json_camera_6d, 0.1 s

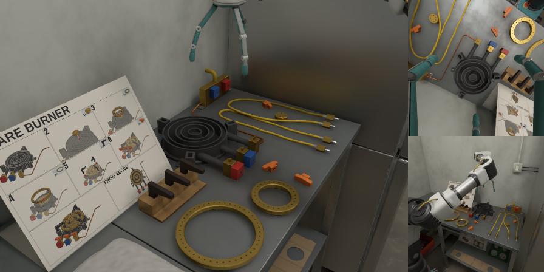R 63 -211 1035, 0 85 53, -57 44 -69, 175, tips 0 -94 200, 82 47 200, -82 47 200. Base. Camera 1489, 0 -85 -53
{"arm": {"position": [0.063, -0.211, 1.035], "rotation": [0.821, 0.301, -0.486, -0.571, 0.437, -0.694], "gripper": 0.175, "thumb": [0.000, -0.094, 0.200], "index": [0.082, 0.047, 0.200], "middle": [-0.082, 0.047, 0.200]}, "base": [0.000, 0.000, 0.000]}

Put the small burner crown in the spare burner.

{"arm": {"position": [0.095, -0.207, 1.072], "rotation": [0.826, 0.296, -0.480, -0.564, 0.440, -0.699], "gripper": 0.163, "thumb": [0.000, -0.086, 0.200], "index": [0.074, 0.043, 0.200], "middle": [-0.074, 0.043, 0.200]}, "base": [0.000, 0.000, 0.000]}
